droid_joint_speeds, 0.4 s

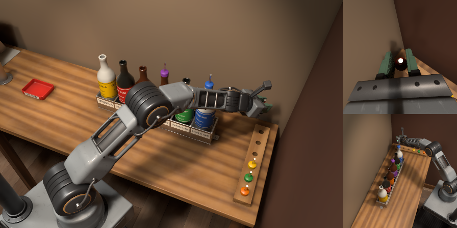R joints 18 49 75 -121 11 -53, 738 -253 1008, 78 -42 -47, -48 -88 -1, 28. Torso joints 510. Camera -84 -461 1844, 52 40 -76, 62 -78 1

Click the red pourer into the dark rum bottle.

[-0.08, -0.55, 0.31, 0.72, 0.01, -0.71, 0.83, 0.000]
